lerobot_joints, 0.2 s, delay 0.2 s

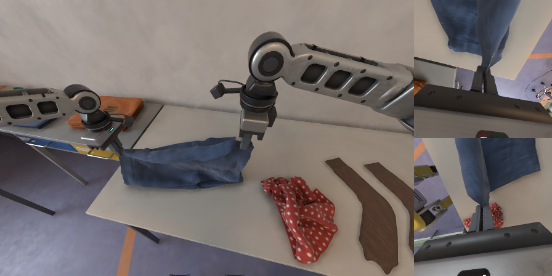R joints 88 34 -79 114 93 -100 2, 376 -100 1061, 0 0 -100, 98 -21 0, 4. L joints 97 60 -112 100 91 -74 -60, 440 313 946, -1 -1 -100, -99 15 1, 5. Torso joints 471. Base. Head 0 46. Camera 121 0 1345, 70 0 -72, 0 -100 0
{"right_j1.pos": 88.0, "right_j2.pos": 34.5, "right_j3.pos": -78.7, "right_j4.pos": 114.3, "right_j5.pos": 92.9, "right_j6.pos": -100.2, "right_j7.pos": 1.9, "right_grip.pos": 3, "left_j1.pos": 97.1, "left_j2.pos": 60.4, "left_j3.pos": -112.3, "left_j4.pos": 100.0, "left_j5.pos": 91.3, "left_j6.pos": -73.5, "left_j7.pos": -60.3, "left_grip.pos": 4, "t1.pos": 470.5, "forward.pos": 0.0, "left.pos": 0.0, "turn_left.pos": 0.0, "pan.pos": 0.1, "tilt.pos": 45.9}

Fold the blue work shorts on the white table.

{"right_j1.pos": 88.1, "right_j2.pos": 34.5, "right_j3.pos": -78.7, "right_j4.pos": 114.5, "right_j5.pos": 92.9, "right_j6.pos": -100.2, "right_j7.pos": 1.9, "right_grip.pos": 0, "left_j1.pos": 97.1, "left_j2.pos": 60.5, "left_j3.pos": -112.3, "left_j4.pos": 100.2, "left_j5.pos": 91.2, "left_j6.pos": -73.5, "left_j7.pos": -60.3, "left_grip.pos": 2, "t1.pos": 470.6, "forward.pos": -2.1, "left.pos": 0.0, "turn_left.pos": 0.0, "pan.pos": 0.0, "tilt.pos": 45.9}
